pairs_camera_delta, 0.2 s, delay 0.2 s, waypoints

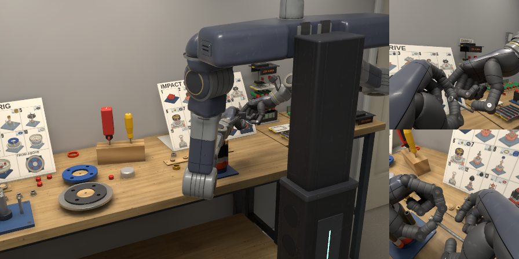R 207 -22 1701, -43 89 -16, -71 -22 67, 16, tips 17 26 107, 17 69 108, 6 43 74, -10 40 66, -21 39 59. L 193 -33 1688, 66 24 71, 25 82 -51, 0, tips 18 -38 106, 20 -52 107, 7 -45 63, -10 -43 56, -22 -41 51. Base. Camera 743, -2 -93 -36

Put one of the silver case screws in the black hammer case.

R: position x=+10 y=-18 z=+4 rotation rx=+0.6 ry=+0.0 rz=-0.3 grip=+1 thumb thumb_x=+0 thumb_y=+0 thumb_z=+0 index index_x=+0 index_y=+0 index_z=+0 middle middle_x=+0 middle_y=+0 middle_z=-1 ring ring_x=+0 ring_y=+0 ring_z=-1 little little_x=+0 little_y=+0 little_z=+0 | L: position x=+0 y=+1 z=+0 rotation rx=-0.3 ry=+0.1 rz=+0.3 grip=+1 thumb thumb_x=+0 thumb_y=-3 thumb_z=-2 index index_x=+1 index_y=+3 index_z=-2 middle middle_x=+0 middle_y=+0 middle_z=+0 ring ring_x=+0 ring_y=+0 ring_z=+0 little little_x=+0 little_y=+0 little_z=+0 | base forward=+0 left=+0 turn_left=+0.0
